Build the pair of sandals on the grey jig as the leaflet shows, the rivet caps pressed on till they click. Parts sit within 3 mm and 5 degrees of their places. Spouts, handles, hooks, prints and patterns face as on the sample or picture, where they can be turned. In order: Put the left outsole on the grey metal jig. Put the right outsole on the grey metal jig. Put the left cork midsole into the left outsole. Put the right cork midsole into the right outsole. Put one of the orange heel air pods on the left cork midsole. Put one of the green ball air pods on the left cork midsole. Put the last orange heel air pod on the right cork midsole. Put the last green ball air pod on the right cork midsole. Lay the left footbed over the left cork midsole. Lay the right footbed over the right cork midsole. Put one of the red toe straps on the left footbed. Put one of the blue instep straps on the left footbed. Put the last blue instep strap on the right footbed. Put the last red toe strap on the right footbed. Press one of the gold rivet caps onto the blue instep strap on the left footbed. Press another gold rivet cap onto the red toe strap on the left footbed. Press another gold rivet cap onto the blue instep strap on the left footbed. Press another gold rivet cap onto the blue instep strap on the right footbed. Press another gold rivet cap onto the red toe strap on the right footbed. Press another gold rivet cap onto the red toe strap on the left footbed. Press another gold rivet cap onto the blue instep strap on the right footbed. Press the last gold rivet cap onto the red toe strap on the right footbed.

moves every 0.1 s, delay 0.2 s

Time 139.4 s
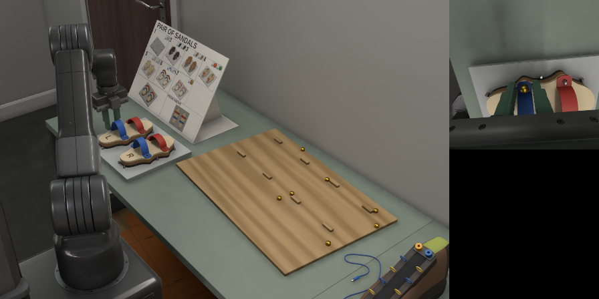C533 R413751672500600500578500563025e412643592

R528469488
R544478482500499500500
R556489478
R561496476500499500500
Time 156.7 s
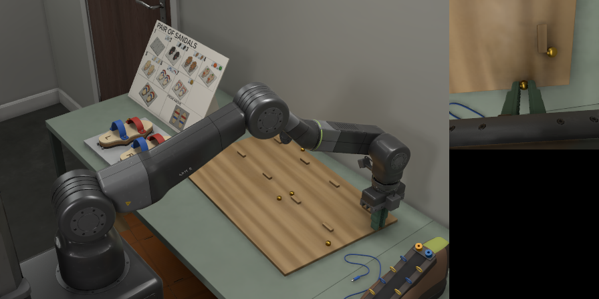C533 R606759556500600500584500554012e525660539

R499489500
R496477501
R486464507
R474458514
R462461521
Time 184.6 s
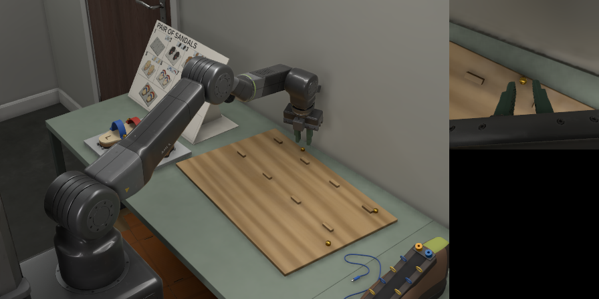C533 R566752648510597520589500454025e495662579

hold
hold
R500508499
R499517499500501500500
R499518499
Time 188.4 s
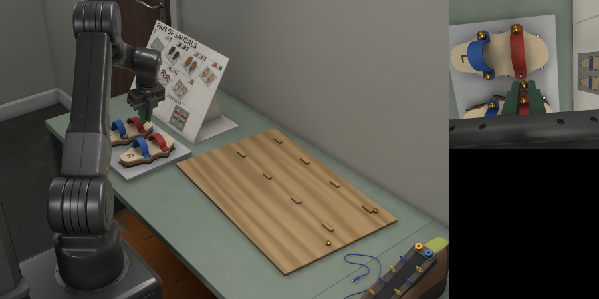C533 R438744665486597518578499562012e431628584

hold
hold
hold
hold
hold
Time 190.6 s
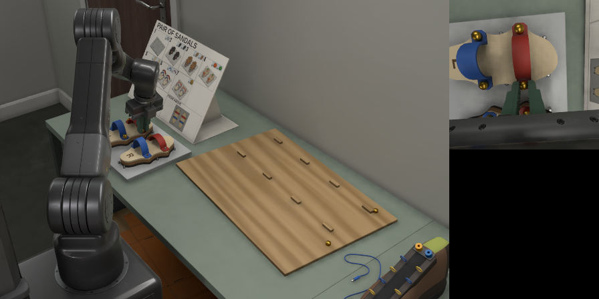C533 R438751665485597518578500563012e431632587

R501499499499500500513
hold
R500498499
R500498498
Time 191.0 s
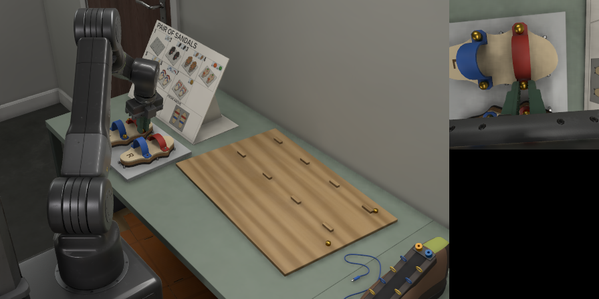C533 R438751665485597517578501563012e431632587

R500496498
R502486497
R505475494
R518473481
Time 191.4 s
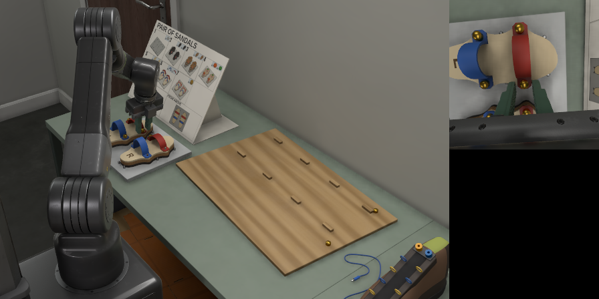C533 R439749665485597517578501563025e431630586

R533480468
R543488459499501499500
R546495456
R546498454498501499500
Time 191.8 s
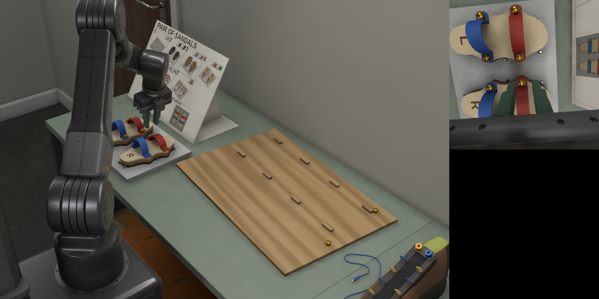C533 R451740653486597517578500563025e438620577

R547499454498501498500
R547500454497501498500
R547500454497502498500
R547500455497502498500
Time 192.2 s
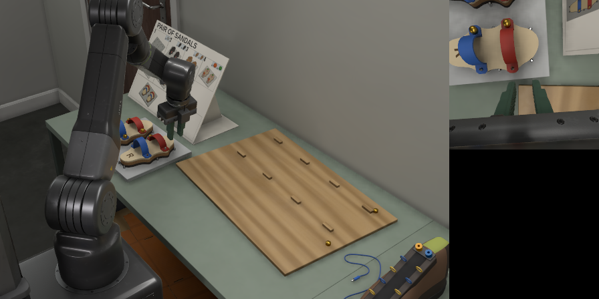C533 R475740631488598514579501561025e449614569

R547499454498501498500
R547500454498501498500
R547500454497502498500
R546499455497502498500
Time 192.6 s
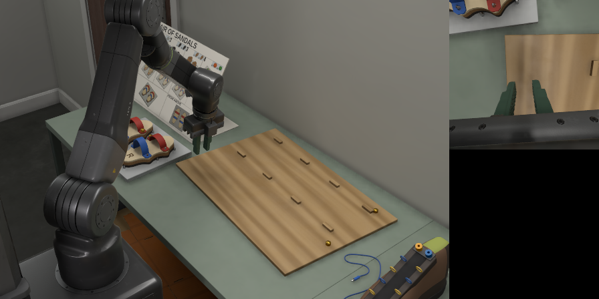C533 R493740614491599512580500560025e460611561

R546499454497501498500
R547500454497501498500
R547500455498501498500
R547500455498501498500
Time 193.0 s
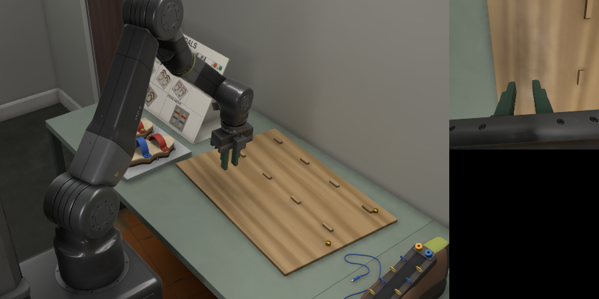C533 R516740592493599508582501558025e471610553

R547500454497502498500
R547500454497502498500
R547500455497501497500
R546500455498501498500
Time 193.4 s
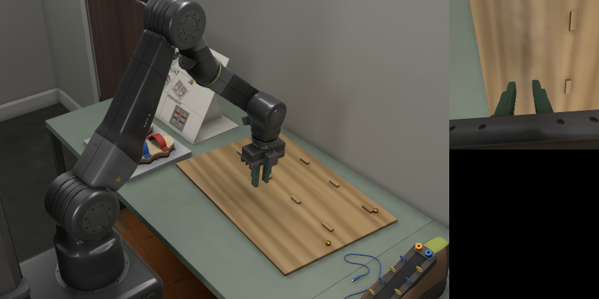C533 R537740572496600504583501556025e483611545

R546500456498502498500
R547502455498502498500
R546505456498501498500
R544512458
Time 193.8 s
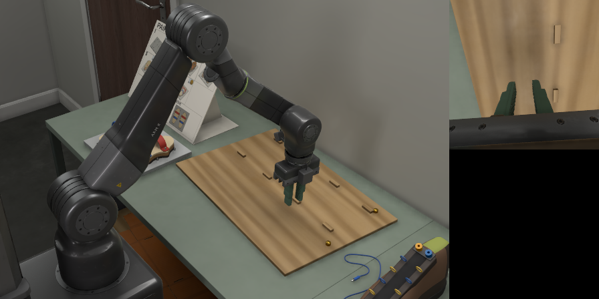C533 R555741555498600502584501554025e495615536

R538519462499500499500
R525523475
R511522489499500499500
R503513497
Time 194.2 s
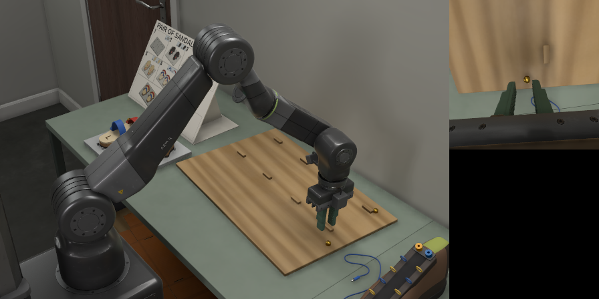C533 R571749539499600501584501554025e507624530

hold
hold
hold
hold
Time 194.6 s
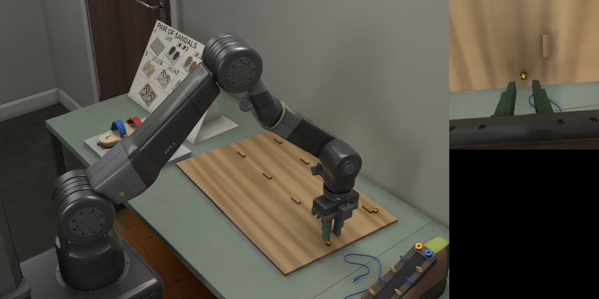C533 R572752539499600500584501554025e509626530

hold
R498499501
R498499502
hold
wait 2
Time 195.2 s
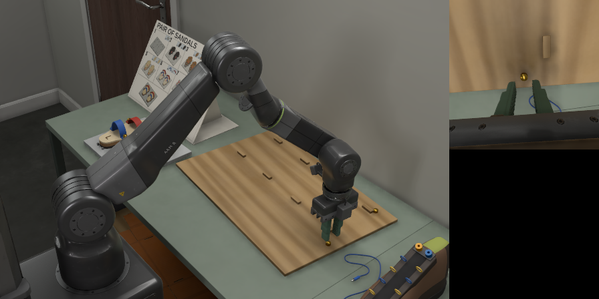C533 R572752539499600500584500554025e509626530

R498508500500500499500
R498517500
R498517500
R499511500500501500475
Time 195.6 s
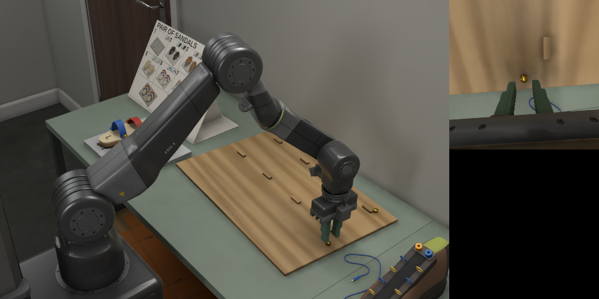C533 R572757539500600500584500554025e510628531

R499506500
hold
hold
R499499500
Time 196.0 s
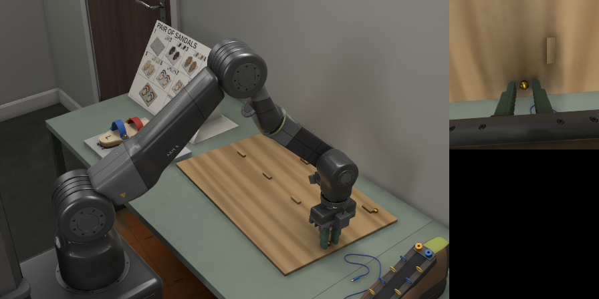C533 R572760539500600500585500553025e512631532

hold
hold
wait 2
R498489501
R495478503
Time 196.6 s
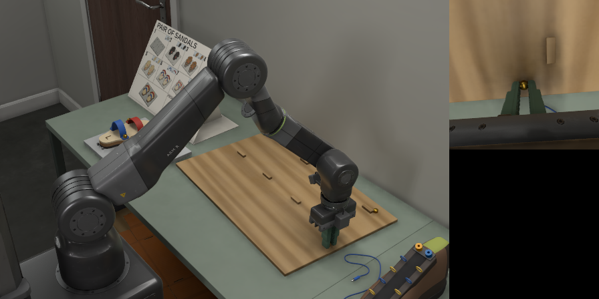C533 R572760539500600500585500553012e512631532

R482471512
R468470522500499500500
R457476530
R452484534500499500500
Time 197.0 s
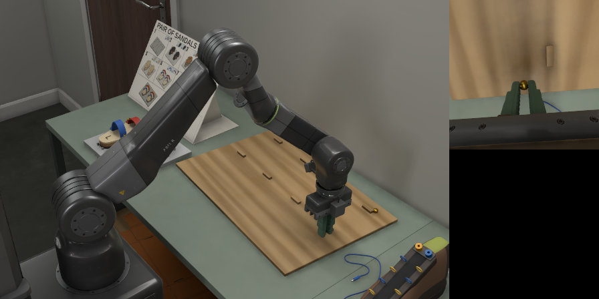C533 R565749544500600500584500554012e503621533

R450491536
R450494536500498500500
R449495536
R450496536501498501500
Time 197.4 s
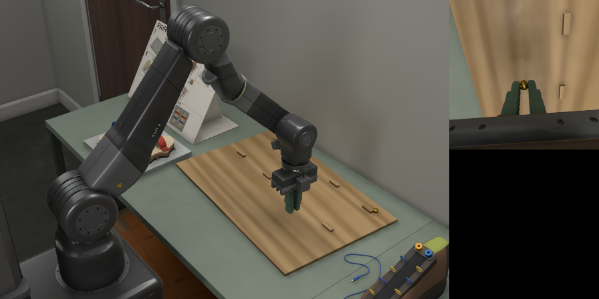C533 R544744560501600500583499555012e489613540

R450497536
R450497536500499501500
R449497535500498500500
R450497535
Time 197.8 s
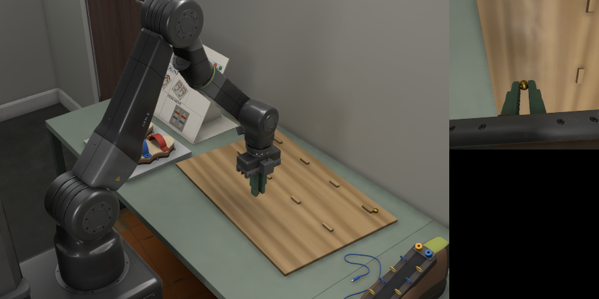C533 R519743578500600500582500557012e475609548

R450496535501498501500
R450496536
R450497536500499501500
R450497535500498500500
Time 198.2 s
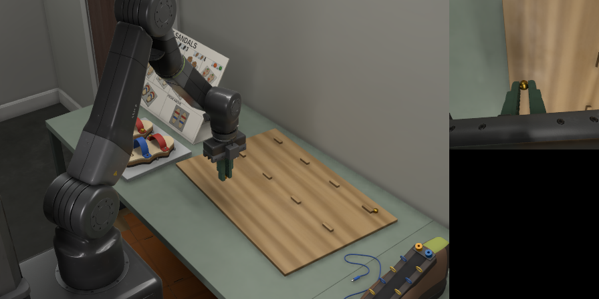C533 R500741591500600500581500559012e461607555

R450497535
R451496536501498501500
R451496536
R450497535
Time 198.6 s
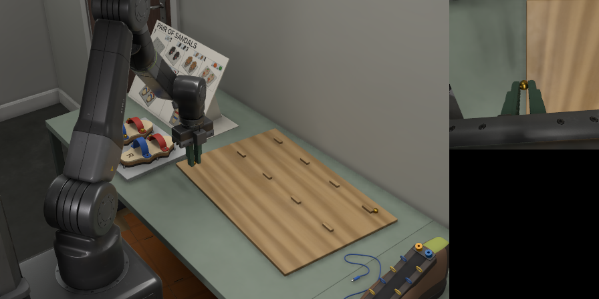C533 R475740609500600500579500562012e448607561

R450498535500499500500
R452499534
R457505530501499501500
R465513524
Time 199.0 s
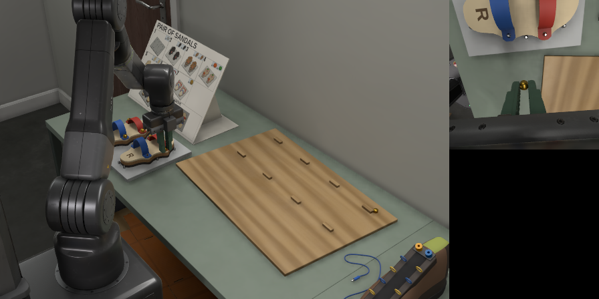C533 R454740625500600500578500562012e436610567

R480518514
R493520505
R499513500
hold
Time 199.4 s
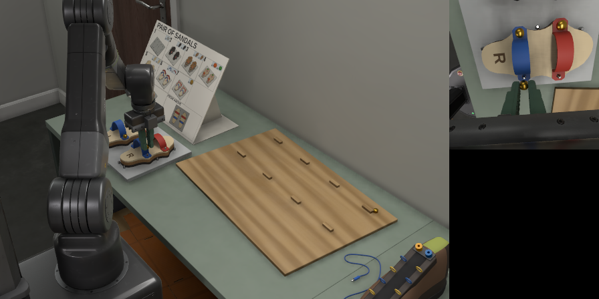C533 R446748630499600500578500563012e430616574

hold
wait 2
R501499498
R502499497
hold
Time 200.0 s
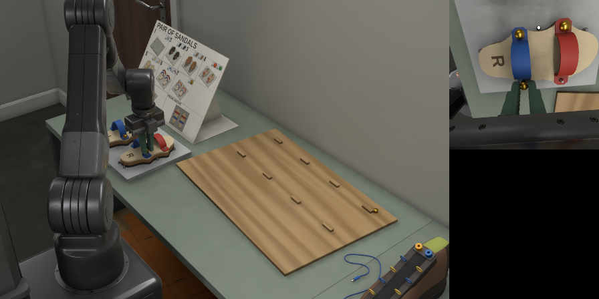C533 R446748630499600500578500563012e430617574

hold
hold
R499502499
R499505500500500499500
R499506500
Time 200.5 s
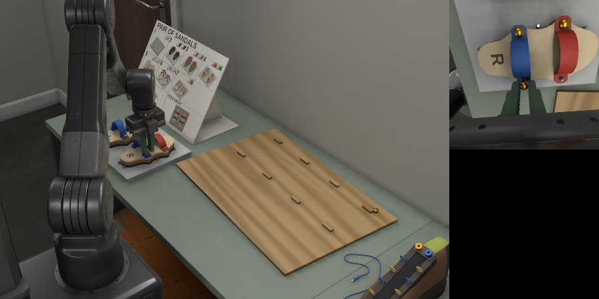C533 R447749630499600500578500563012e431617574

R500505499
R500506499
R500507499
R500508499
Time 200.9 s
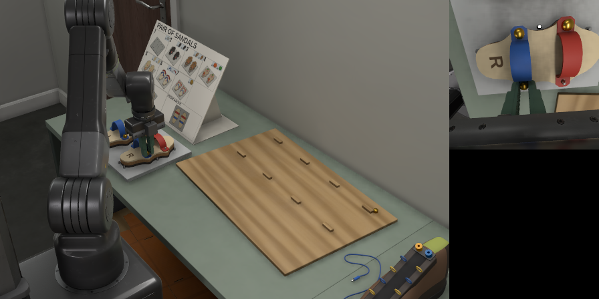C533 R446751630500600500578500563012e430619576

R500510499
hold
hold
R500505499
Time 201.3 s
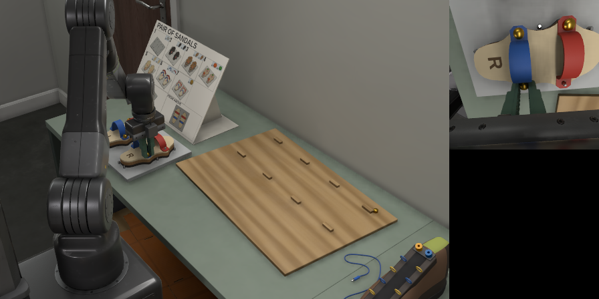C533 R446752630500600501578499563012e430619577

R500500499499500500513
R500499499
hold
hold
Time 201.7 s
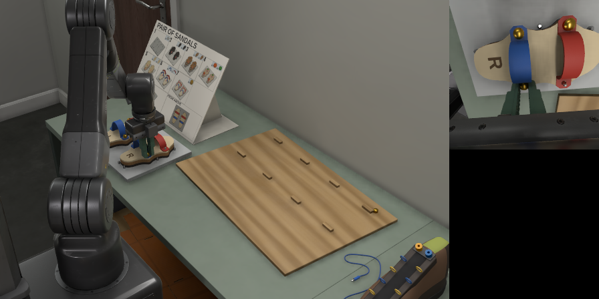C533 R446752630500600500578500563014e430619577

R500496498
R500485498
R502474498
R514471494501501500500
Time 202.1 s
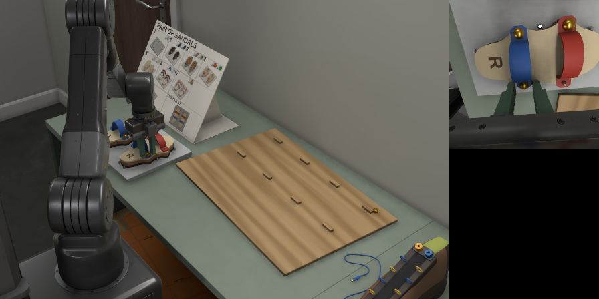C533 R446749630500600500578500563025e430618575

R529475489500503500500
R544485483500507500500
R554494480500511500500
R559499478500517500500
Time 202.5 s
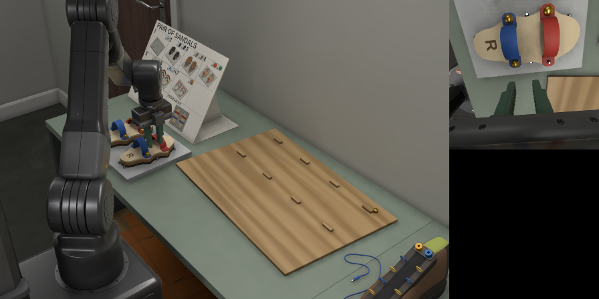C533 R461739625500600500582500557025e437611568

R559500478500522500500
R559501478500525500500
R559501478500527500500
R559501478500528499500
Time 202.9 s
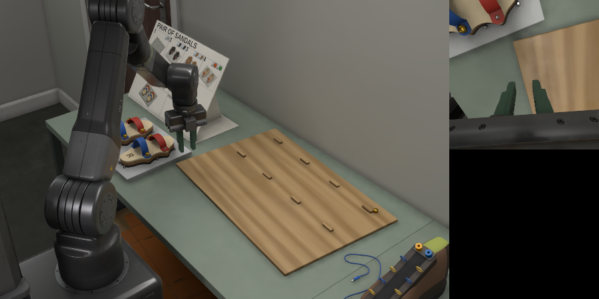C533 R487740616499600500597501526025e451611565

R559500478500528499500
R558501477500528500500
R558501477500527500500
R559501478500527500500
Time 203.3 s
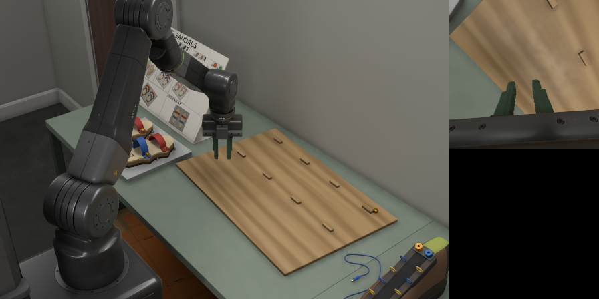C533 R510740608499600501599501488025e466614562

R559501478500528499500
R558500478499528499500
R558500478500527500500
R558501478500527500500
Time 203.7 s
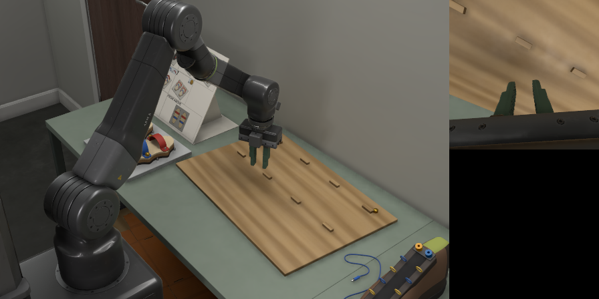C533 R536741599500600500586500449025e481619558

R558501478500528499500
R558501479500528499500
R558500478500528500500
R558501478500527500500
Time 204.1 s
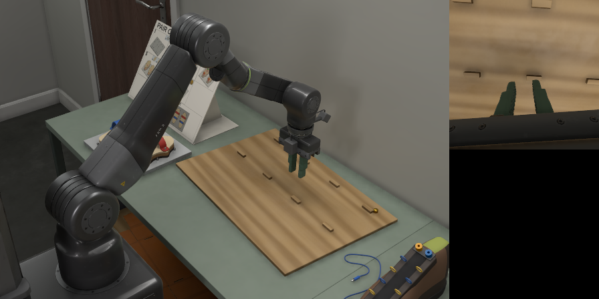C533 R562741589500600500557501418025e496628554

R558501478500526499500
R558502479500524499500
R558504479500520500500
R556511480500514500500
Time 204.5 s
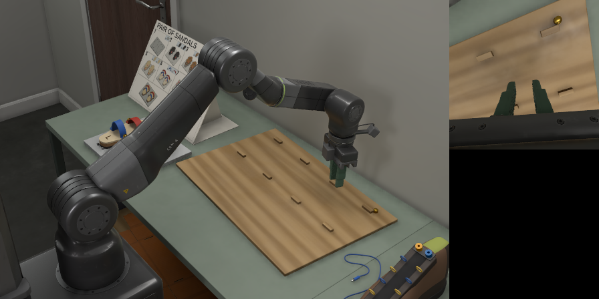C533 R588742580500600500521500402025e510642549

R550517481500510499500
R532520488500505499500
R515519495
R504511499500500499500
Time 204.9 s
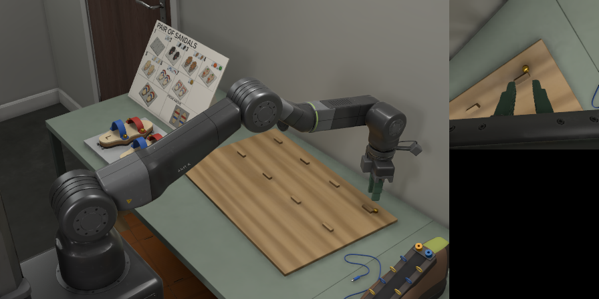C533 R608749572499600500504500400025e523665546

hold
hold
hold
hold
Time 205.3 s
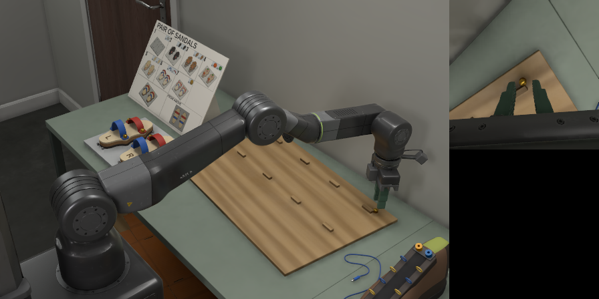C533 R610752572500600500504500400025e524669546

R498499501
hold
R498499501
hold
hold
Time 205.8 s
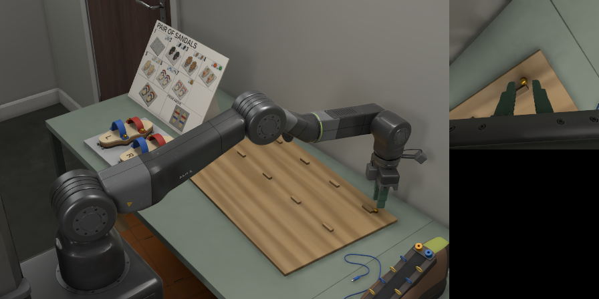C533 R610752573500600500504500400025e524668546

hold
R498508500
R498516500
R498517500
R499511500500500499475
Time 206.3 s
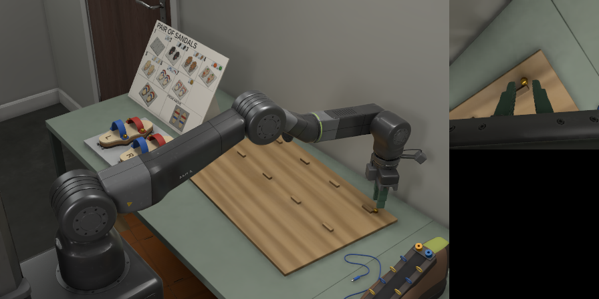C533 R609756573499600500504500400025e524670547

R499505500
R499502500
hold
hold
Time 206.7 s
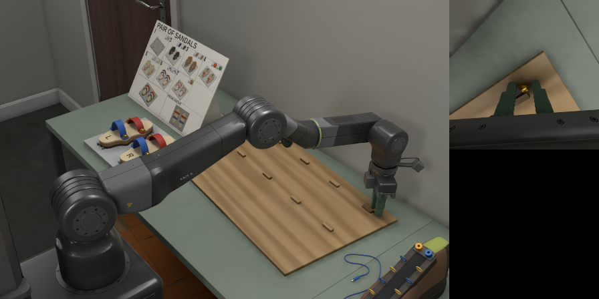C533 R609760573500600500504500400019e525672547

hold
hold
hold
R497488500
R493477502500501500500
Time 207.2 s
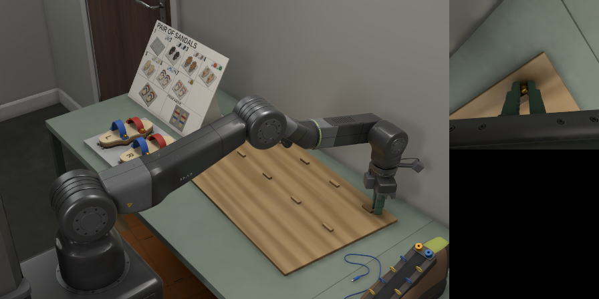C533 R609760573500600500504500400012e525672547

R478470509500502500500
R461471517500503500500
R449476523500505500500
R443485525500508501500
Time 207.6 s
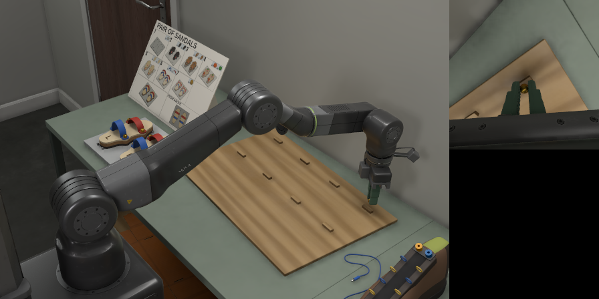C533 R598747578501600500501500400012e518655548

R441492526500510501500
R441495526500511500500
R440496525500512500500
R440496525500513501500
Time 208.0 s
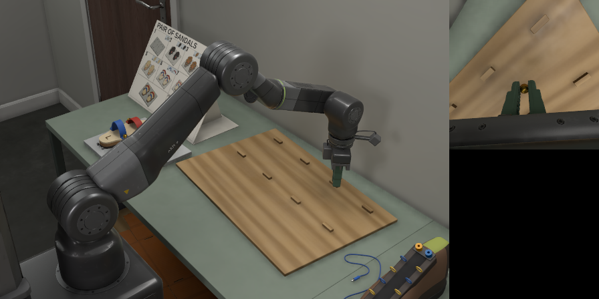C533 R572744589501600500485500401012e504637554

R441496526500513501500
R442497526500512501500
R441497525500512500500
R441497525500513500500
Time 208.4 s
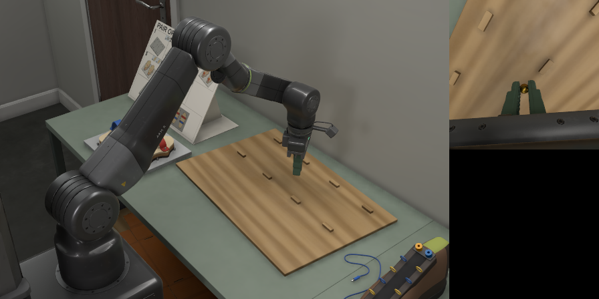C533 R550743599500600500469500405012e489626559

R441497526501513501500
R442497526501512501500
R442496525500512500500
R441496525500513500500
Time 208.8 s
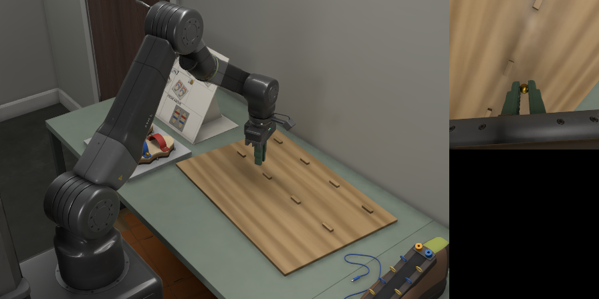C533 R521742612500600500449500414012e474620564

R441497525500513501500
R442497525500512501500
R442497525501512500500
R442497525501512500500
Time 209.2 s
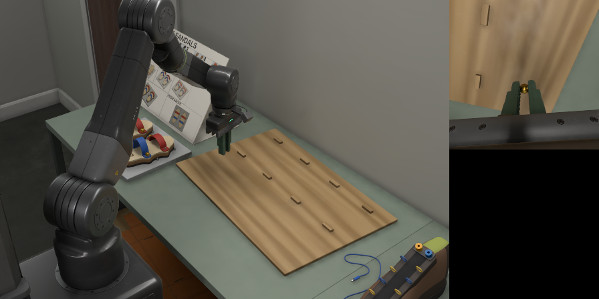C533 R495741624500600500434500425012e459617569

R442497525500511501500
R443498524500509501500
R446504522500506501500
R453510520501503500500
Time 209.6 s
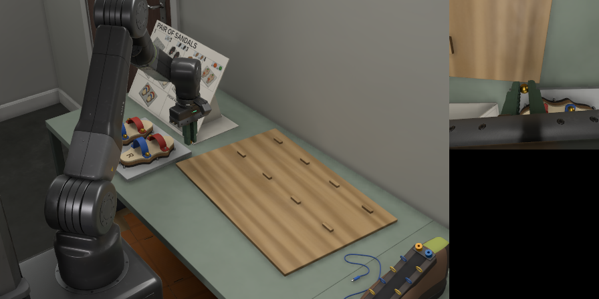C533 R473740633500600500424500435012e445617573

R471516513501501500500
R488518504
R498512499
hold
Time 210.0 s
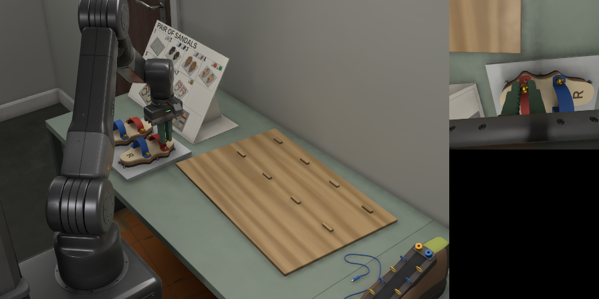C533 R459747640500600500422500437012e438621578

hold
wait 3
R501499498
hold
R501499498
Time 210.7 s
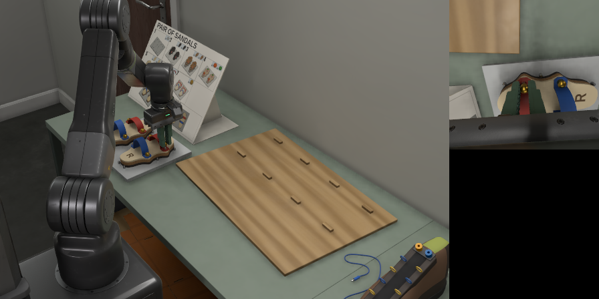C533 R459748639500600500422500437012e438622579

hold
hold
hold
R499502499
R499505499
